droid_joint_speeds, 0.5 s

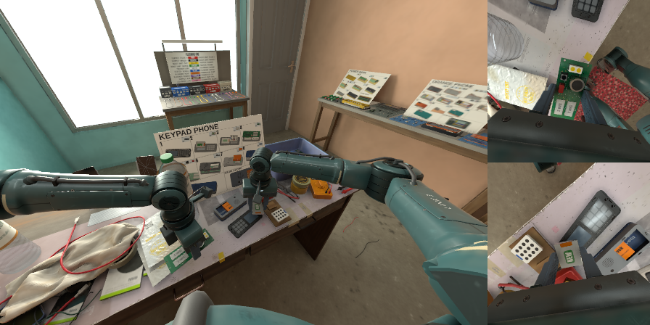R joints 71 38 -84 93 75 -85 66, 482 -166 46, 0 1 -100, 18 98 1, 41. L joints 95 27 -107 115 88 -75 26, 365 62 91, -1 0 -100, -88 -48 1, 49. Torso joints 327. Base. Head -14 36. Camera 114 -21 531, 78 -20 -59, -24 -97 0

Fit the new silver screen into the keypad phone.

[-0.08, -0.10, 0.08, 0.01, -0.08, -0.08, 1.42, 0.66, 0.00, 0.00, 0.00, 0.00, 0.00, 0.00, 0.00, 0.60, 0.001, 0.000, 0.000, 0.000, 0.00, 0.00]
